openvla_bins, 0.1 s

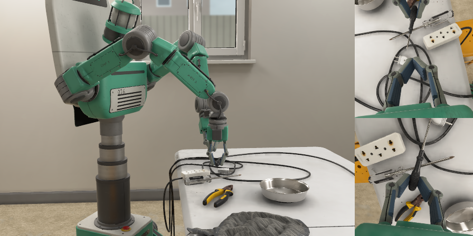R 143 157 1327, 1 99 16, 99 2 -17, 17. L 140 120 1461, 11 82 -56, -99 3 -15, 0. Base. Camera 1168, -1 -99 -15

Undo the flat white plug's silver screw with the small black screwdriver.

131 126 135 128 110 126 32 128 128 128 128 128 128 0 128 128 128
